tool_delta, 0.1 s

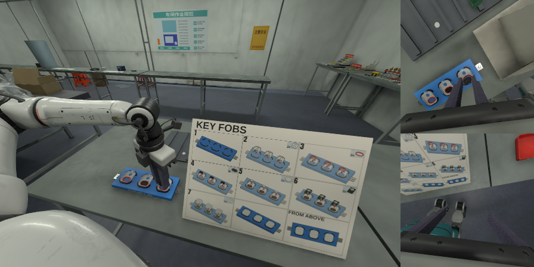R 292 191 2, 0 100 0, 85 0 -53, 128. L -130 396 283, 0 100 1, 80 1 -60, 27. Base. Camera 1263, 0 57 82, 100 0 0

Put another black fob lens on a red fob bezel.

L499501509500499500499 B500500500
